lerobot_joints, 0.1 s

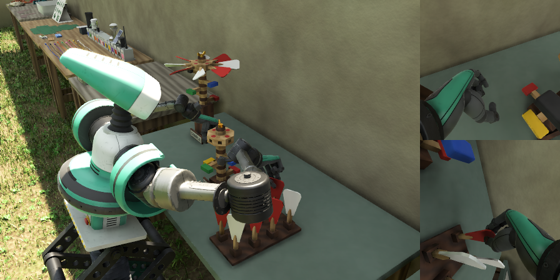R joints 136 65 -126 132 -134 63 -137, 524 -220 888, 29 -41 -87, 87 49 6, 0, tips 15 38 124, 23 53 125, 6 53 125, -10 40 63, -21 39 57. L joints 54 64 -38 121 63 -63 56, 536 169 874, 0 -42 -91, -100 1 0, 25, tips 16 -19 107, 16 -75 108, 6 -44 74, -10 -41 66, -21 -40 59. Torso joints 159. Base. Camera -198 -976 1629, 46 75 -48, 84 -54 -3
{"right_j1.pos": 136.2, "right_j2.pos": 64.6, "right_j3.pos": -125.8, "right_j4.pos": 132.5, "right_j5.pos": -134.4, "right_j6.pos": 62.8, "right_j7.pos": -136.9, "right_grip.pos": 0, "right_thumb_x.pos": 15.3, "right_thumb_y.pos": 38.0, "right_thumb_z.pos": 123.8, "right_index_x.pos": 23.1, "right_index_y.pos": 52.8, "right_index_z.pos": 125.2, "right_middle_x.pos": 5.8, "right_middle_y.pos": 52.6, "right_middle_z.pos": 124.9, "right_ring_x.pos": -10.1, "right_ring_y.pos": 40.1, "right_ring_z.pos": 63.1, "right_little_x.pos": -21.1, "right_little_y.pos": 39.0, "right_little_z.pos": 57.2, "left_j1.pos": 53.9, "left_j2.pos": 63.7, "left_j3.pos": -38.0, "left_j4.pos": 121.1, "left_j5.pos": 62.6, "left_j6.pos": -62.9, "left_j7.pos": 55.6, "left_grip.pos": 26, "left_thumb_x.pos": 16.2, "left_thumb_y.pos": -19.2, "left_thumb_z.pos": 106.7, "left_index_x.pos": 16.3, "left_index_y.pos": -74.8, "left_index_z.pos": 108.0, "left_middle_x.pos": 6.0, "left_middle_y.pos": -43.7, "left_middle_z.pos": 74.0, "left_ring_x.pos": -9.8, "left_ring_y.pos": -40.7, "left_ring_z.pos": 65.9, "left_little_x.pos": -21.1, "left_little_y.pos": -39.5, "left_little_z.pos": 59.2, "t1.pos": 158.7, "forward.pos": 0.0, "left.pos": 0.0, "turn_left.pos": 0.0}

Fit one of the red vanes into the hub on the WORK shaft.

{"right_j1.pos": 136.9, "right_j2.pos": 64.8, "right_j3.pos": -125.2, "right_j4.pos": 132.5, "right_j5.pos": -133.1, "right_j6.pos": 63.1, "right_j7.pos": -137.8, "right_grip.pos": 0, "right_thumb_x.pos": 17.0, "right_thumb_y.pos": 49.7, "right_thumb_z.pos": 119.8, "right_index_x.pos": 21.7, "right_index_y.pos": 46.2, "right_index_z.pos": 123.0, "right_middle_x.pos": 5.5, "right_middle_y.pos": 47.1, "right_middle_z.pos": 122.1, "right_ring_x.pos": -10.1, "right_ring_y.pos": 40.2, "right_ring_z.pos": 60.4, "right_little_x.pos": -20.1, "right_little_y.pos": 40.0, "right_little_z.pos": 54.7, "left_j1.pos": 53.9, "left_j2.pos": 63.7, "left_j3.pos": -38.0, "left_j4.pos": 121.1, "left_j5.pos": 62.5, "left_j6.pos": -62.9, "left_j7.pos": 55.6, "left_grip.pos": 26, "left_thumb_x.pos": 16.3, "left_thumb_y.pos": -19.2, "left_thumb_z.pos": 106.7, "left_index_x.pos": 15.9, "left_index_y.pos": -74.3, "left_index_z.pos": 108.1, "left_middle_x.pos": 6.0, "left_middle_y.pos": -43.7, "left_middle_z.pos": 74.1, "left_ring_x.pos": -9.8, "left_ring_y.pos": -40.7, "left_ring_z.pos": 65.9, "left_little_x.pos": -20.8, "left_little_y.pos": -39.6, "left_little_z.pos": 59.3, "t1.pos": 158.7, "forward.pos": -0.2, "left.pos": 0.0, "turn_left.pos": 0.0}
